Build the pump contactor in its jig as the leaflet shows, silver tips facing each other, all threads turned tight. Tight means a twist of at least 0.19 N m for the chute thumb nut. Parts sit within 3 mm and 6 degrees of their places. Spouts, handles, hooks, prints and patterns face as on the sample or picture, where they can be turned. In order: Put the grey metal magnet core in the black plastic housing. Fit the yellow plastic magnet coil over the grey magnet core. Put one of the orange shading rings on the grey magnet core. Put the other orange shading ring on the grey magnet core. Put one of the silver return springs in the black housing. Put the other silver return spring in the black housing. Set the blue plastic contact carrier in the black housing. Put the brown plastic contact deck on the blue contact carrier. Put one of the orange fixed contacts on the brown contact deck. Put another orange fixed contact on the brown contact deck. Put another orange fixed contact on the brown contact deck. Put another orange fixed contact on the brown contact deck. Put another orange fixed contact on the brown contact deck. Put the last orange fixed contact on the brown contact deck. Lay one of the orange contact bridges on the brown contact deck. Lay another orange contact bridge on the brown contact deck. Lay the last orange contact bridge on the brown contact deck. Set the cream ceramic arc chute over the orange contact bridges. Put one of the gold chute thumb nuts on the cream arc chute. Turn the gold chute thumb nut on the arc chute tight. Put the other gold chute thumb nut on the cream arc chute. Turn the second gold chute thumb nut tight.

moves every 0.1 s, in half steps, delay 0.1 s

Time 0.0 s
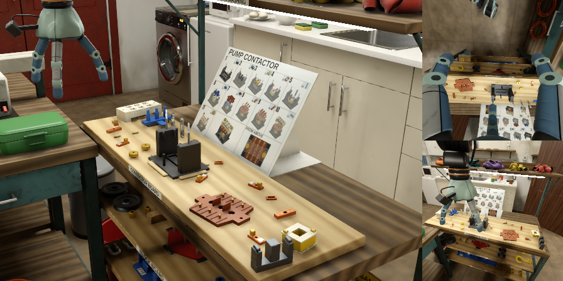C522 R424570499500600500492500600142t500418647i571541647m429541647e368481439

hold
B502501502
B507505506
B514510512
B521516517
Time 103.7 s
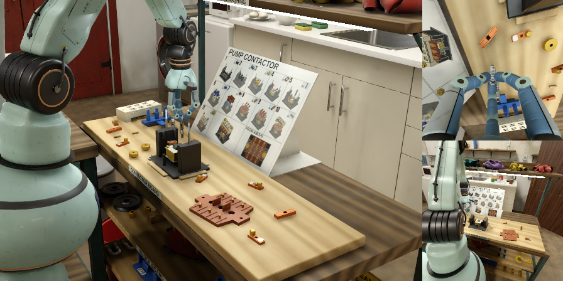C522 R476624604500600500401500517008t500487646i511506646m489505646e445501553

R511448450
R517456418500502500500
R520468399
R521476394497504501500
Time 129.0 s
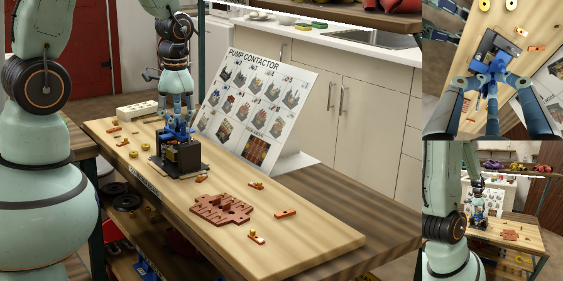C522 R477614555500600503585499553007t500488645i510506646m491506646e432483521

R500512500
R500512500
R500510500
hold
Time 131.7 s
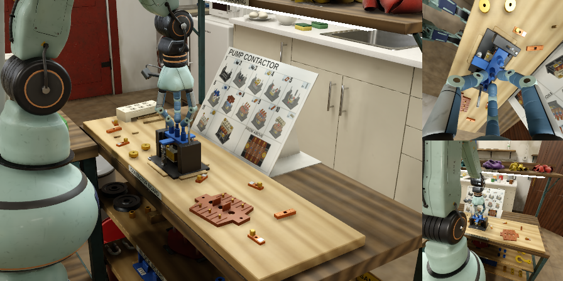C522 R477611555500600503585498553020t500482646i516509647m484509647e431483520

hold
R500490500t500488500i510506500m490506500
R502478497t500476500i521512500m479512500
R507464481500498500500t500471501i530517500m470517500
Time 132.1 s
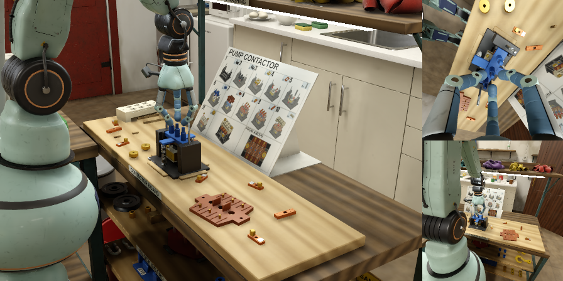C522 R477610555500600503585498553031t500476647i520512647m480511647e430483520

R517454463500496500500t500463500i533519500m467519500
R525464447500496500500t500470500i529517500m471517500
R531478437497494501500t500480499i519511499m481511499
R533490434497494501500t500490499
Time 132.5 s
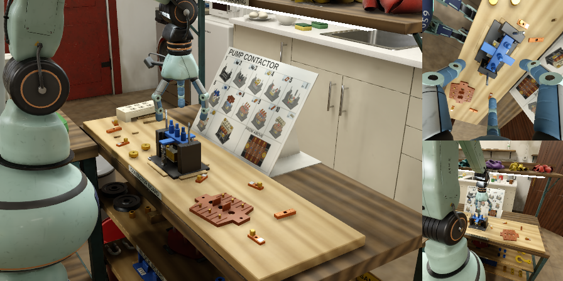C522 R481602546500600503583498556115t500435647i557533648m443533648e425481515

R535496432498494499500
R534500429498494499500
R532500428498494499500t500499500
R533500431498494499500
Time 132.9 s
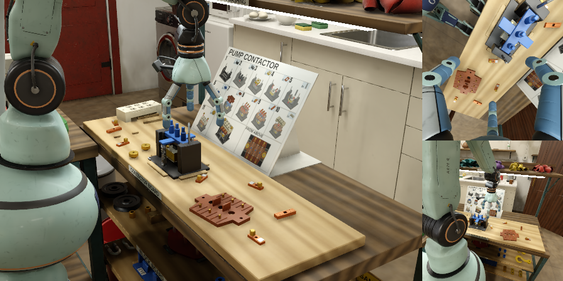C522 R488601531500600503580498559127t500429647i562536647m438536647e425481513

R536500430497494498500
R534500429497494498500
R533500431497494501500
R533498431497494501500
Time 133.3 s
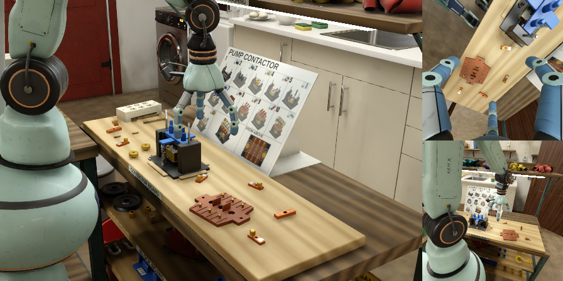C522 R496601516500600502577498563127t500428647i562536647m438536647e429481512

R533502431498494499500
R532514432497496498500
R528528437497496498500
R523546453498496499500
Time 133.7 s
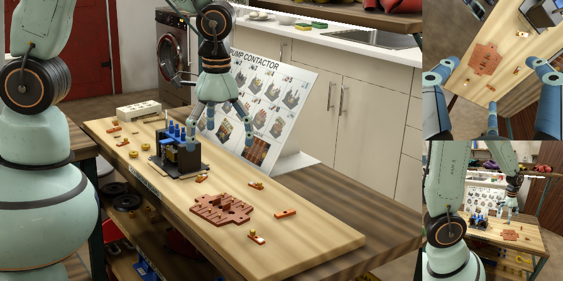C522 R503603501500600501575499566127t500428647i562536647m438536647e436483509

R516562468498496499500
R509570482
R503574492
R499574497
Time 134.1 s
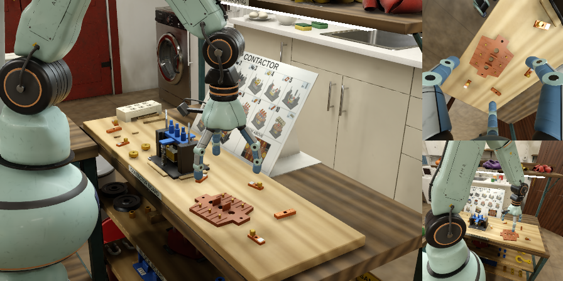C522 R506616495500600501573499568127t500428647i562536647m438536647e448488506

R497568501
R499550502
R500532500
R500514500
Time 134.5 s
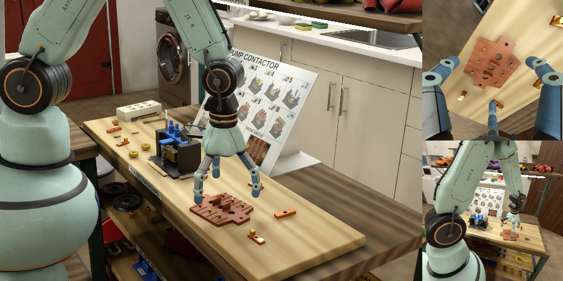C522 R506629495501600501573499568127t500428647i562536647m438536647e459494505

R500504500
hold
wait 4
R499512502499500502500
R498526503
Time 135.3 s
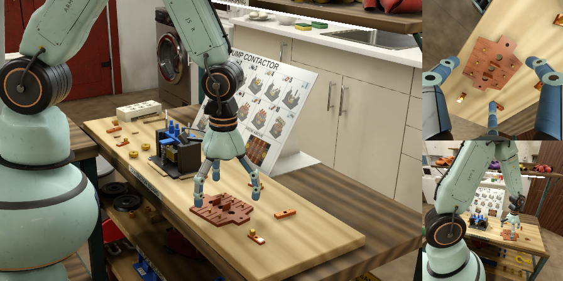C522 R506631495501600501573499568127t500428647i562536647m438536647e460495505

R500534504499502502500
R499536502
R500532500500500500500
R500522500
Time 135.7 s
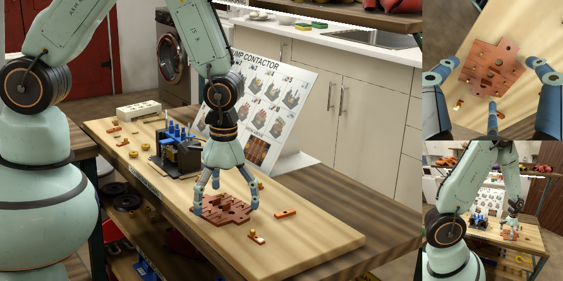C522 R506637495500600500574500567127t500428647i562536647m438536647e465499505

R500510500
hold
hold
Rt500506500i496497500m504498500
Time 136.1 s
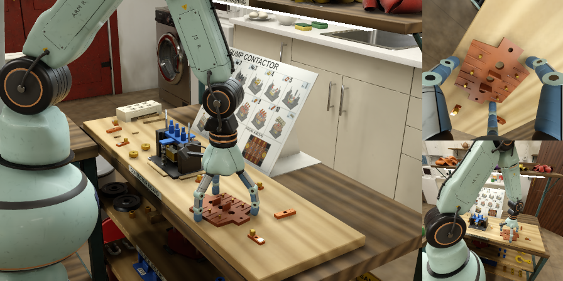C522 R505640495500600500574500568125t500430647i561535646m439535646e467500504

hold
Ri495497500m505497500
Ri495497500m505497500
Ri495497500m501499500
Rt500503500i499499500
Rt500501500i495498501m505497501
Rt500504501i490495502m510495502
Rt500508502i485492502m515492502
Rm515492502
Rt500508501
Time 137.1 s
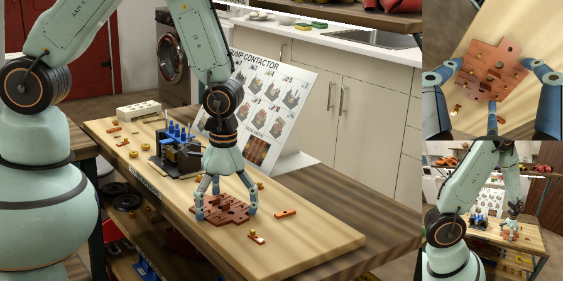C522 R506640495500600500574500568117t500433647i557533646m442533647e467500504

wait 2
R500500500
R500492500
R500478500
R500460500
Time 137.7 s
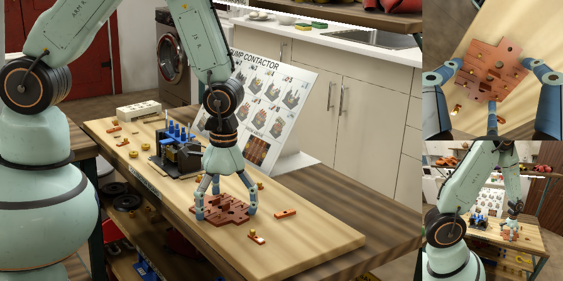C522 R506639495500600500574500568117t500434647i557532646m442532647e467500504

R500436500
R500414500
R498400506
R493394515
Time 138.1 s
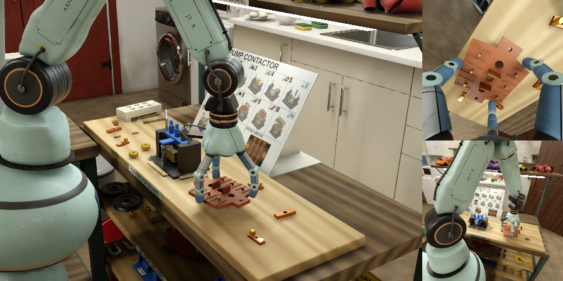C522 R506626495500600500574500567117t500434647i557532646m442532647e457493505

R481406540500504500500
R471426567500506500500
R464452586501506503500
R459472597501508503500
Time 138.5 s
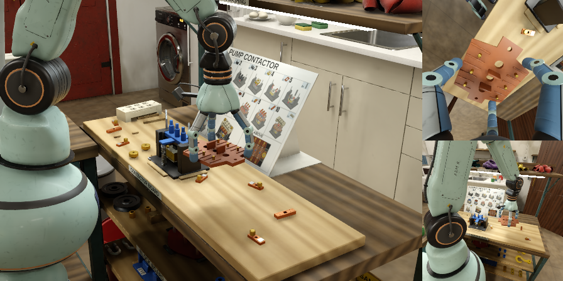C522 R502606504500600500575500566117t500434647i557532646m442532647e439484510

R455484602502508501500
R455486602502508501500
R453486603502508501500
R454484604502508501500
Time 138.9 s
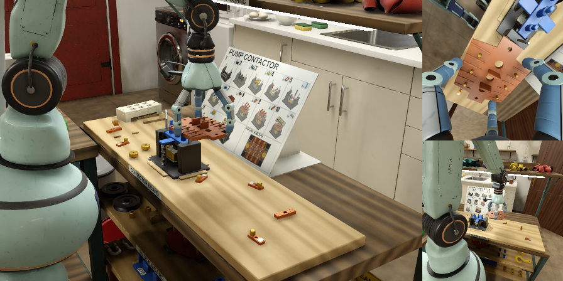C522 R492601525500600499579501561117t500434647i557532646m442532647e428481513

R454486604502508501500
R455492602502508501500
R460506588502506501500m515494501
R470520569502504501500
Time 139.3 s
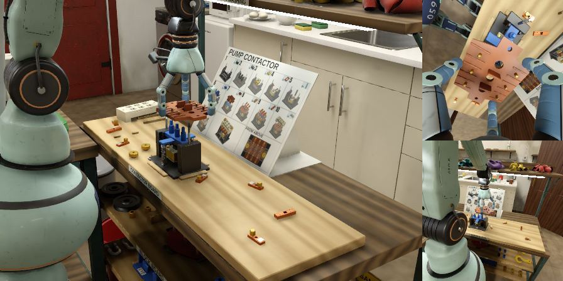C522 R482598547500600499583501556117t500434647i557532646m442532647e424480515

R484528540
R494526517
R498516503502502501500
hold
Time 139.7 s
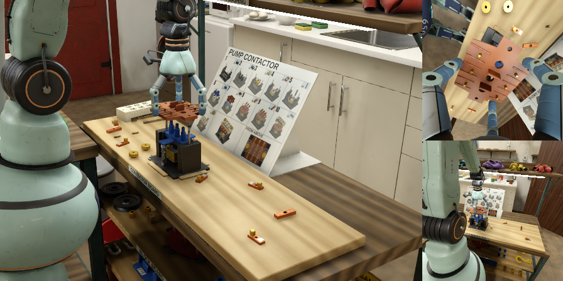C522 R478603556500600499584501554117t500434647i558532646m442533647e427482518

hold
hold
hold
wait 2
R500504500
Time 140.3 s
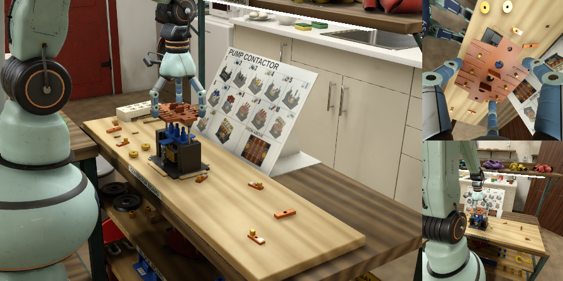C522 R478604556500600499584501554117t500434647i558532646m442533647e428482518

R498510499
R498512499
R500510500
hold
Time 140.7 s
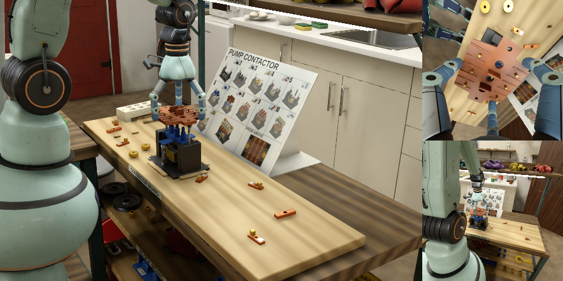C522 R478606556500600499584501554117t500434647i558532646m442533647e428482519

hold
hold
R500508500
R500518500i485494501m514494501
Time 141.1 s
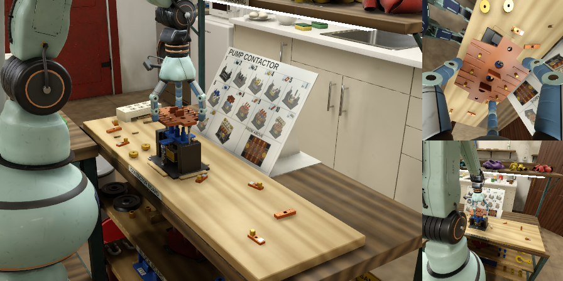C522 R478606556500600499584501554117t500434647i558532646m442533647e429482519

R500528500
R500534500
R500532500
R500526500
